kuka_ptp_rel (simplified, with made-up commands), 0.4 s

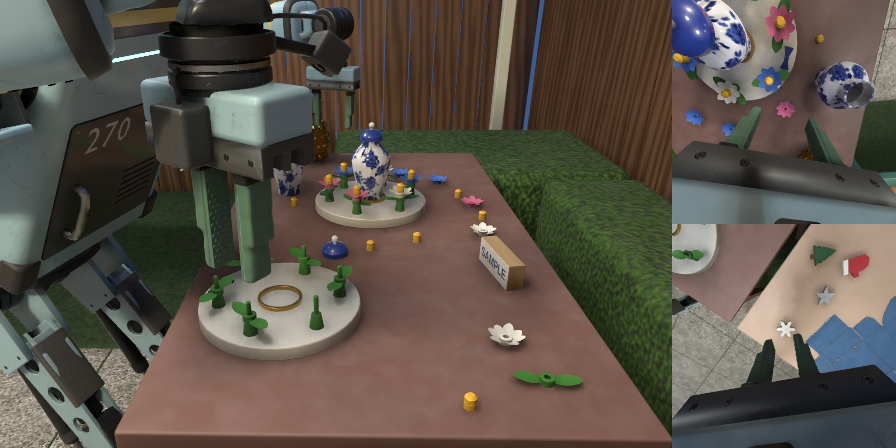R joints 129 65 -85 101 -82 104 -31, 483 -380 282, 0 0 -100, 94 -35 0, 27. L joints 125 111 -96 130 89 -93 -73, 274 498 167, 0 -1 -100, -100 4 0, 63. Torso joints 403. Base. Camera 657 -695 461, -28 87 -40, 95 30 -1

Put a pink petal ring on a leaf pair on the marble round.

R: PTP_REL {A1 0.46, A2 -0.01, A3 0.25, A4 0.01, A5 0.18, A6 0.40, A7 0.08}
L: PTP_REL {A1 -4.90, A2 1.68, A3 -10.59, A4 -6.82, A5 -7.27, A6 14.08, A7 -7.59}
SET_torso({t1 -2.7})
